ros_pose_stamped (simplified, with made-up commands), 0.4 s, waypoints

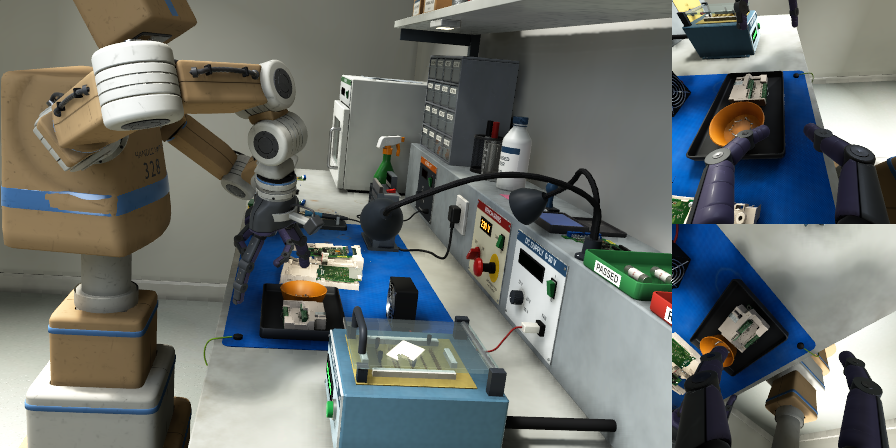R 342 -317 121, 2 24 -97, -68 -70 -19, 126, tips 0 -74 146, 0 74 147. L 325 -77 71, 0 -85 -53, -100 0 0, 39, tips 0 31 146, 0 -25 147. Camera 335 -1300 469, 10 96 -25, 99 -8 8
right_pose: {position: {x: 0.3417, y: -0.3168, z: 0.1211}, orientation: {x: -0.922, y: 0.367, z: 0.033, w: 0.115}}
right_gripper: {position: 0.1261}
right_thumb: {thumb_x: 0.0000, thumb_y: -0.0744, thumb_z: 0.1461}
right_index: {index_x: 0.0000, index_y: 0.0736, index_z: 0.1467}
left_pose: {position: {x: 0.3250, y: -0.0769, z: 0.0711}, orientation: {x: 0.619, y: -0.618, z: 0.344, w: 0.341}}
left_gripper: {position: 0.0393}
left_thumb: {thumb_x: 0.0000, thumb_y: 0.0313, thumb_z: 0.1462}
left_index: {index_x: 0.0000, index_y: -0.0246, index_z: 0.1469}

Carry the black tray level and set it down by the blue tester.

right_pose: {position: {x: 0.3439, y: -0.2961, z: 0.1102}, orientation: {x: -0.865, y: 0.483, z: 0.073, w: 0.113}}
left_pose: {position: {x: 0.3254, y: -0.0765, z: 0.0719}, orientation: {x: 0.619, y: -0.619, z: 0.344, w: 0.341}}
left_gripper: {position: 0.0227}
left_thumb: {thumb_x: 0.0000, thumb_y: 0.0196, thumb_z: 0.1450}
left_index: {index_x: 0.0000, index_y: -0.0169, index_z: 0.1454}
